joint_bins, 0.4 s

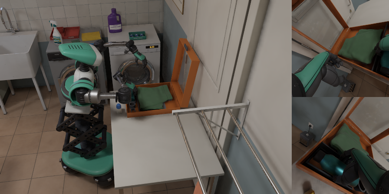R joints 100 12 -97 114 51 -92 102, 411 88 50, -3 -2 -100, 100 4 -3, 51, tips 16 11 125, 22 78 125, 4 78 125, -13 78 122, -28 80 109. L joints 105 76 -77 112 95 -67 4, 515 261 203, 0 -1 -100, -84 54 -1, 31, tips 15 -24 124, 21 -70 125, 4 -70 125, -12 -70 121, -28 -72 109. Torso joints 186. Base. Camera 370 -1726 1418, 7 78 -62, 99 -10 -1

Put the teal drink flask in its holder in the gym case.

128 128 128 128 128 128 128 157 128 119 128 128 134 128 128 134 128 128 132 128 128 131 128 128 128 128 128 128 128 128 83 128 128 128 128 128 128 128 128 128 128 128 128 128 128 128 128 128 128 128
